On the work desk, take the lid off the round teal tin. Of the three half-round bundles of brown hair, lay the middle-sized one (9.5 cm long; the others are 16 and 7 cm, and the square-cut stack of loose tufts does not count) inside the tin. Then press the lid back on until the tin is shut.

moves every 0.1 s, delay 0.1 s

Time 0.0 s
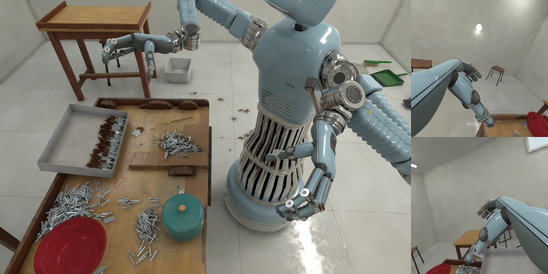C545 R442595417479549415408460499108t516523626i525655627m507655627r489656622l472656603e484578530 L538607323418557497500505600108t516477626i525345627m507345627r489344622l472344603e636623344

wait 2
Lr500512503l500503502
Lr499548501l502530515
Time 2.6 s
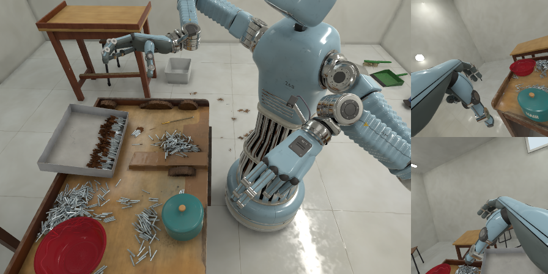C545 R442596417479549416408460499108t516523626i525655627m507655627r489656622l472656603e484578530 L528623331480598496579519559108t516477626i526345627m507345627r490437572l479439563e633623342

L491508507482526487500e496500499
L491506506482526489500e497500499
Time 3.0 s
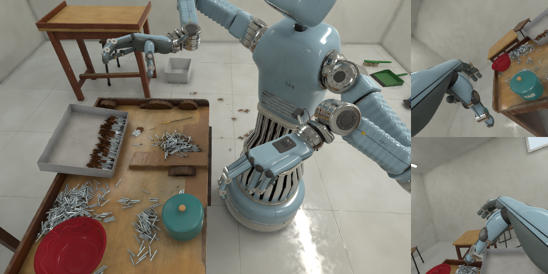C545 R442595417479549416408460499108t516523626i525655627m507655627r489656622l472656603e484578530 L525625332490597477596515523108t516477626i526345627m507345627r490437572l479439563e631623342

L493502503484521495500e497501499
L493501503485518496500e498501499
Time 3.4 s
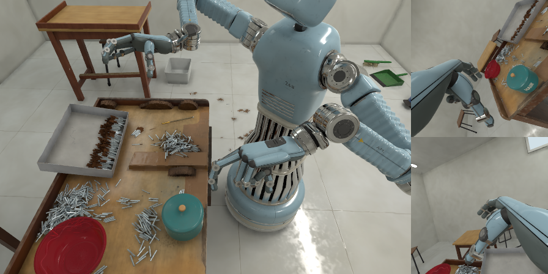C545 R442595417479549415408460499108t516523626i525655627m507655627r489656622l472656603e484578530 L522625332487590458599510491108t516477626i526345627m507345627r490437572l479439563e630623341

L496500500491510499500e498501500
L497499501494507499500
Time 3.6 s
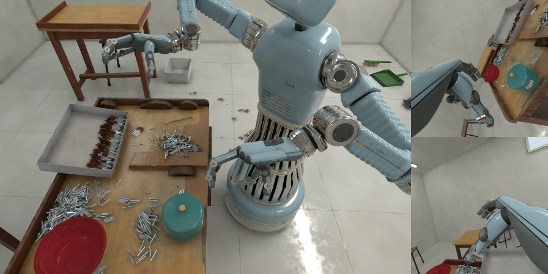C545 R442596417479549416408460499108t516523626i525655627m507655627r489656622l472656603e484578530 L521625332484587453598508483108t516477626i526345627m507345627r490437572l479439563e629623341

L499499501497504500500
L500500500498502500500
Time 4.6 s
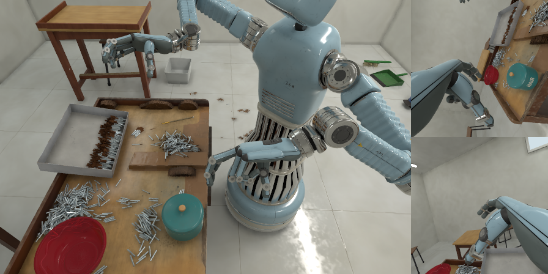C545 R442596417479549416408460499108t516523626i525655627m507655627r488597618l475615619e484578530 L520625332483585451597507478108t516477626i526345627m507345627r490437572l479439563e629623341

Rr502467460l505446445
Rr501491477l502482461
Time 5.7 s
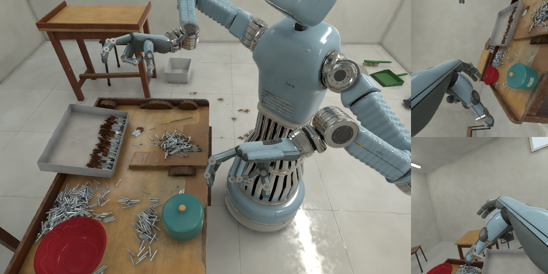C545 R442595417483550415409458494108t516523626i526655627m507655627r490563572l479560563e485578531 L520625332483585451597507478108t516477626i526345627m507345627r490437572l479439563e629623341

R496497500502491504500l501501499
R497498501503489505500
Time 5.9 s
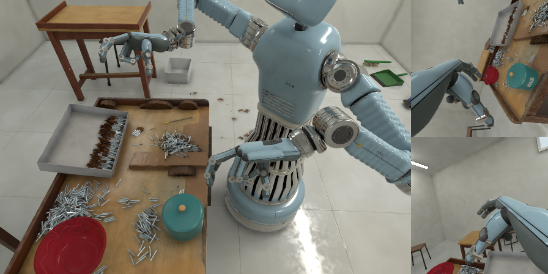C545 R441594416487550415411456487108t516523626i526655627m507655627r491563572l479560563e487580534 L520625332483585451597507478108t516477626i526345627m507345627r490437572l479439563e629623341

R497500504504487506500e510512516
R498502507505486506500e511515518
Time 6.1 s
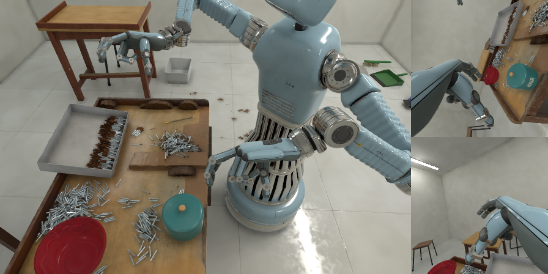C545 R440594417493553415415452477108t516523626i526655627m507655627r490563571l479561563e489582538 L520625332483585451597507478108t516477626i526345627m507345627r490437572l479439563e629623341

R500506510506485506500e512515518
R502511514507485507500e513515517
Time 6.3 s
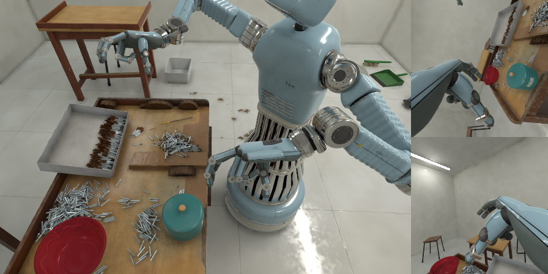C545 R441596419500557418421450465108t516523626i526655627m507655627r490563571l479561563e492585541 L520625332483585451597507478108t516477626i526345627m507345627r490437572l479439563e629623341

R504518518508484506500e513518516 L500500500
R506524521510483505500
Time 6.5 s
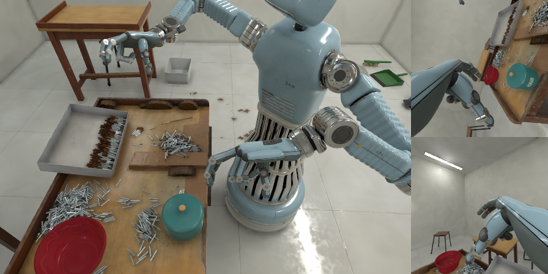C545 R442600423507562422429448452108t516523626i526655627m507655627r490563571l479561563e495589545 L520625332483585451597507478108t516477626i526345627m507345627r490437572l479439563e629623341

R509528525511483505500
R512533528511484504500
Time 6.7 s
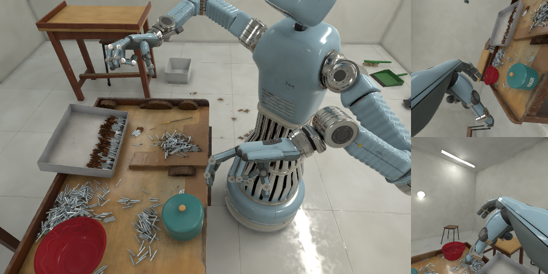C545 R444607429514569429438450439108t516523626i526655627m507655627r490563571l479561563e498594549 L520625332483585451597507478108t516477626i526345627m507345627r490437572l479439563e629623341

R514536530511484502500
R515538531511484501500e512521510
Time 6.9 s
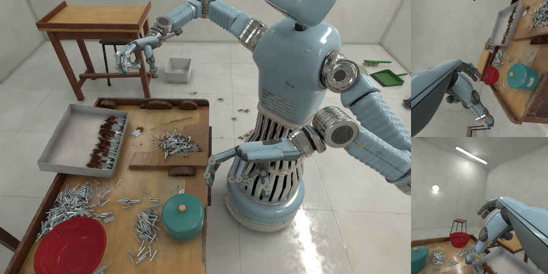C545 R447615436521575437447454428108t516523626i526655627m507655627r490563571l479561563e501598551 L520625332483585451597507478108t516477626i526345627m507345627r490437572l479439563e629623341

R517538531510485500500e510522507
R518536530509486499500e510518506
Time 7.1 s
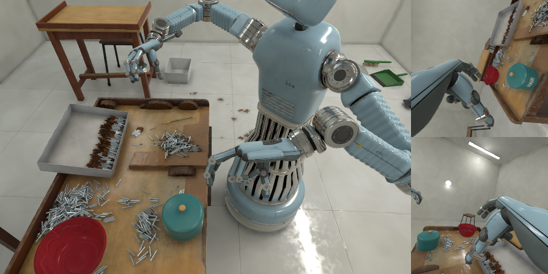C545 R451624444527579446456460420108t516523626i526655627m507655627r490563571l479561563e503603553 L520625332483585451597507478108t516477626i526345627m507345627r490437572l479439563e629623341

R517532528508487498500e509516505
R516527524507489497500e506512503
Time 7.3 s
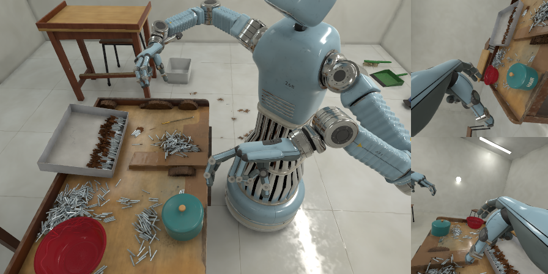C545 R455632451533582453464465413108t516523626i526655627m507655627r490563571l479561563e506607555 L520625332483585451597507478108t516477626i526345627m507345627r490437572l479439563e629623341

R514522520506491498500e504510502
R512517515505493498500e503507501
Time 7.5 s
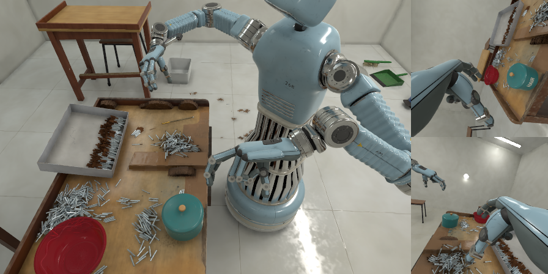C545 R458637456537583459470470410108t516523626i526655627m507655627r490563571l479561563e507610555 L520625332483585451597507478108t516477626i526345627m507345627r490437572l479439563e629623341

R508511510503495498500
R503505505
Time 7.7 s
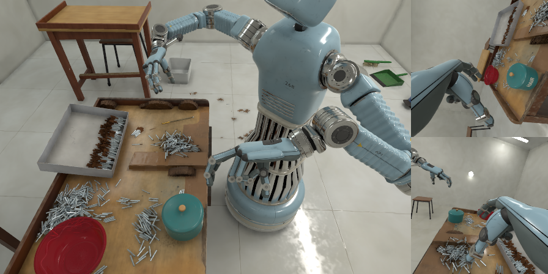C545 R461640458540584463473472408108t516523626i526655627m507655627r490563571l479561563e508611555 L520625332483585451597507478108t516477626i526345627m507345627r490437572l479439563e629623341

R501501502501499500500
hold
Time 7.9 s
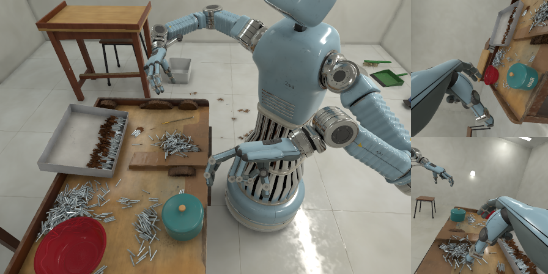C545 R461640459540584464474473408108t516523626i526655627m507655627r490563571l479561563e508611555 L520625332483585451597507478108t516477626i526345627m507345627r490437572l479439563e629623341

hold
R505508508503498504500t500504500i500495500m500495500 L490509505t500496500i500505500m500505500
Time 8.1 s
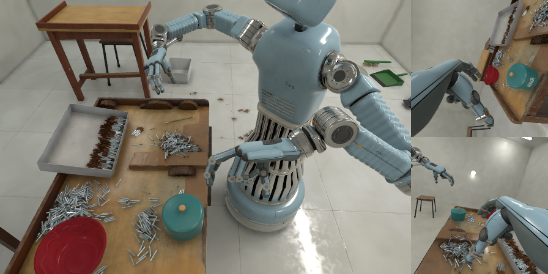C545 R461640459540584464474473407108t516523626i526655627m507655627r490563571l479561563e507611555 L520625332483585451597507478108t516477626i526345627m507345627r490437572l479439563e629623341

R509517516507496507500t500509502i500488500m500488500 L481518509t500492502i500512500m500512500
R510521519508496508500t500510501i500488500m500488500 L478521510t500490501i500512500m500512500
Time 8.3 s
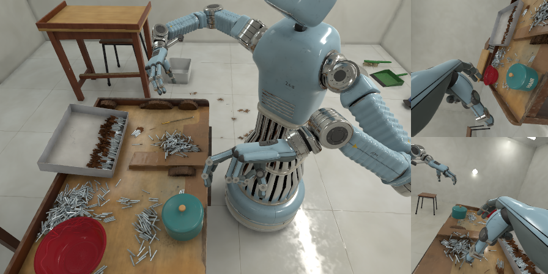C545 R462644462537588469478476405106t516527627i526649628m506649627r490563571l479561563e510610557 L516629334483585451597507479106t516473627i526351628m506351627r490437572l479439563e625626341

R510521519508496508500t500510500i500488500m500488500 L478521510t500490500i500512500m500512500
R511521519508496509500t500512500i500488500m500488500 L478521510t500487500i500512500m500512500
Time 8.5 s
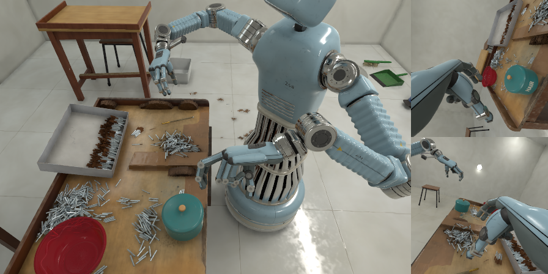C545 R464649467532592476482481404091t516534627i526641627m506641627r490563571l479561563e513610558 L511634336483585451597507479091t516466628i526359627m506359627r490437572l479439563e621629341

R511521519509495509500i500488500m500488500 L477521511t500491500i500512500m500512500
R510521519509495508500t500507498i500488500m500488500 L478521511i500512500m500512500
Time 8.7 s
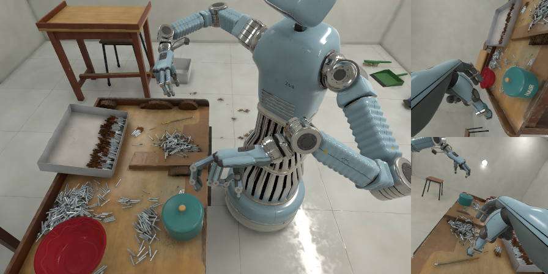C545 R467654472526595483487486402077t516539629i526632627m506633627r490563571l479561563e516609559 L505639338483585451597507479076t516461629i526368627m506368627r490437572l479439563e616632341

R510521519508495508500t500505499i500488500m500488500 L478521510t500495499i500512500m500512500
R511520519508496508500t500508500i500495500m500495500 L478521510t500491500i500511500m500512500
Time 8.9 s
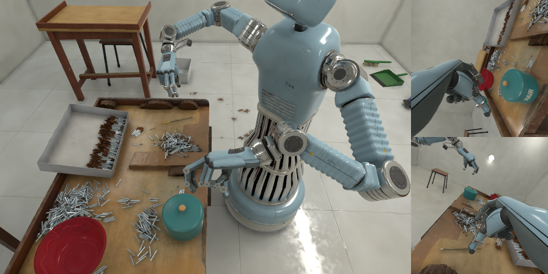C545 R468659476520597490491491401065t516543628i526624627m506625627r490563571l479561563e519609561 L500644340483585451597507479065t516457628i526376627m506375627r490437572l479439563e611636342

R511520519508496508500t500512500i500495500m500495500 L478520510t500488500i500505500m500505500
R510520518508496508500t500512500e516508504 L480519509t500489500i500503500m500504500
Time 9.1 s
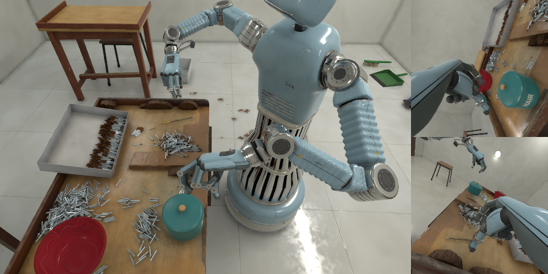C545 R471664481514599496494497400057t516549628i526622627m506622627r490563571l479561563e522608562 L495648343483585451597507479053t516450628i526381627m506381627r490437572l479439563e607639344

R509519516507496507500t500501500i500498500m500498500e515512503 L481518509t500489499i500502500
R508516514506496506500t500504501i499495500m500495500r500500498l501500498e511506502 L484516508t500498500i500504500m500504500r500500498l501500499
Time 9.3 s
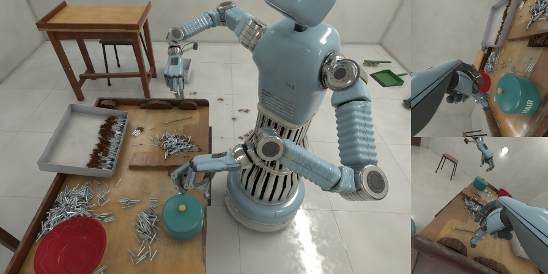C545 R472668485508600502497502400050t516554628i526620627m506620627r490563571l479561563e526611563 L491653345483585451597507479045t516444628i526382627m506383627r490437572l479439563e603642345

R507513512506497505500t500502500i500499500m500499500r500499500l501500500e510503502 L486514506t500497500i500501500m501500500r500500499l501500500
R506510510505498504500t500507500i500497500m500497500r500500498l501500498e508503501 L489511505t500496500i500502500m500502500r500500499
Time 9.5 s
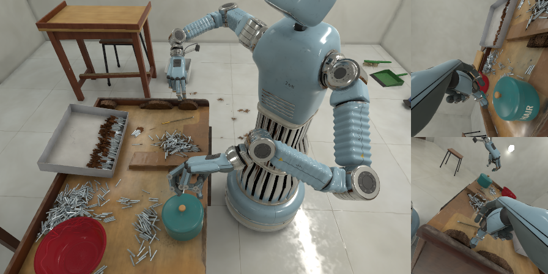C545 R474671488504600507499507400045t516556628i525617627m506618627r491563570l479561562e528612563 L488656346483585451597507479042t516442628i526384627m507384627r491437572l480439562e600644347

R505508507503498503500t500501499i500502500m500502500r500500501l501500501e508505501 L492508504t500491499i499504499m500504499r500500496l500500497
R503505505502499502500i500501500m500501500e506508500 L495504503t500500499i500499500m500499500r500499500l500500501
